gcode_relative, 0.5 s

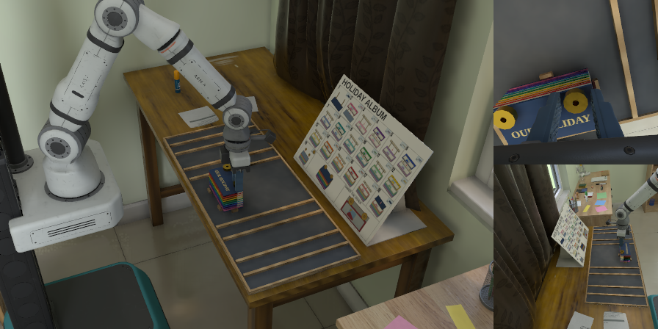R 464 -213 87, 0 0 -100, -21 -98 0, 31. Camera -32 -1389 1112, 32 73 -60, 92 -40 1

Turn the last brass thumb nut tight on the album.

G91 G1 X0.0 Y0.3 Z0.3 A0.0 B0.0 C24.3 S31.3
